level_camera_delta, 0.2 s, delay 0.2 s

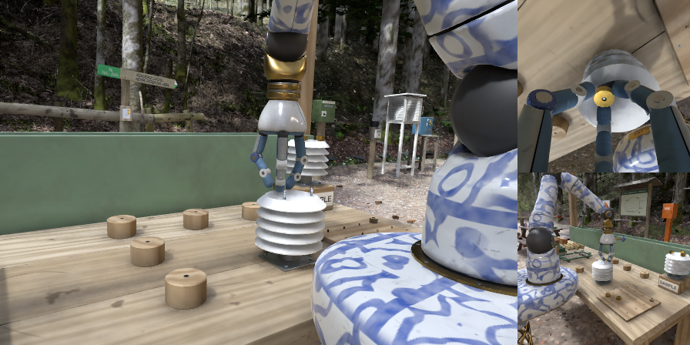R 43 126 684, 0 100 0, 86 0 -51, 23, tips 0 -20 147, 17 10 148, -17 10 147. Camera 266, 1 16 99, 100 -4 0

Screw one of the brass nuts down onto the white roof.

R500501500500403500506t500498500i504502499m498501499
